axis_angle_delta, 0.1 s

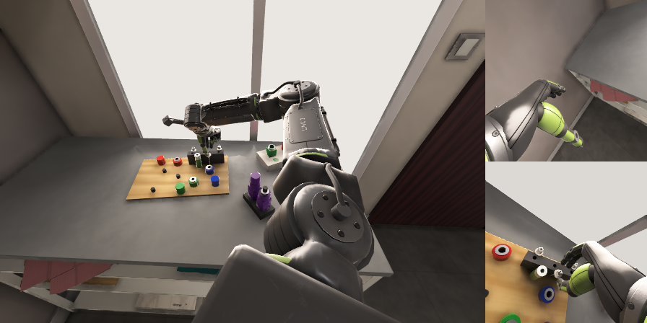R 471 -563 95, 0 0 -100, 36 -93 0, 30, tips 15 25 124, 24 69 125, 6 70 125, -10 40 66, -22 39 60. L 580 111 231, 0 0 -100, -100 0 0, 96, tips 15 12 123, 21 -106 124, 4 -106 125, -13 -107 122, -28 -104 102. Base. Head -63 41. Camera 61 -77 574, 35 -67 -66, -89 -46 0

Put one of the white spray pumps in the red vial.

right position: 0.1 0.0 -1.5; gripper: 2.5; thumb: 0.0 0.5 -0.1; index: 0.0 -0.3 -0.1; middle: 0.0 -0.3 -0.1; ring: 0.0 0.0 -0.2; little: 0.0 0.0 -0.2
left position: 0.0 0.0 0.0; rotation: -0.72 -0.69 -0.02 0.1
base: 0.0 0.0 0.0
head: 0.1 0.0
